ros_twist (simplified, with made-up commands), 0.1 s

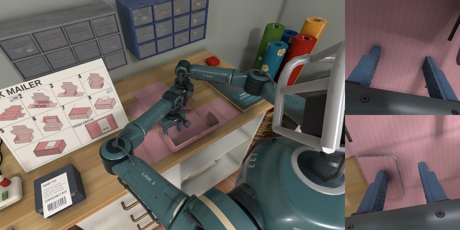R 592 -53 46, 0 7 -100, 0 100 7, 44. L 493 59 15, 3 0 -100, 0 100 0, 60. Base. Camera 29 324 706, 59 -34 -73, -54 -84 -4

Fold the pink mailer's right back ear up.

right_twist: {linear: {x: 0.004, y: 0.021, z: -0.075}, angular: {x: 0.00, y: 0.00, z: 0.00}}
right_gripper: {position: 0.044}
left_twist: {linear: {x: 0.000, y: 0.000, z: 0.000}, angular: {x: 0.00, y: 0.00, z: 0.00}}
left_gripper: {position: 0.061}
cmd_vel: {linear: {x: 0.000, y: -0.004}, angular: {z: -0.01}}
